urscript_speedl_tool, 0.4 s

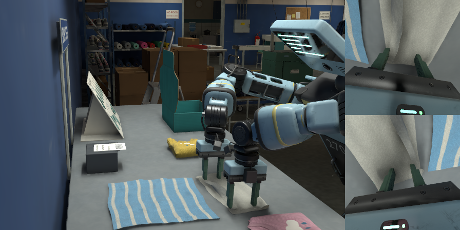R 135 501 1163, -4 100 -1, -97 -4 -22, 39. L 201 500 969, -5 100 -2, 97 5 22, 63. Base. Camera 515, 0 24 97, 100 0 0

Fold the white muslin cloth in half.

speedl(in_tool([0.000, 0.009, -0.001, 0.01, 0.00, 0.00]), a=5) # right
rq_move(144) # right
speedl(in_tool([-0.001, -0.012, 0.001, 0.03, 0.01, 0.00]), a=5) # left
rq_move(85) # left
set_base([0.000, 0.000, 0.000])
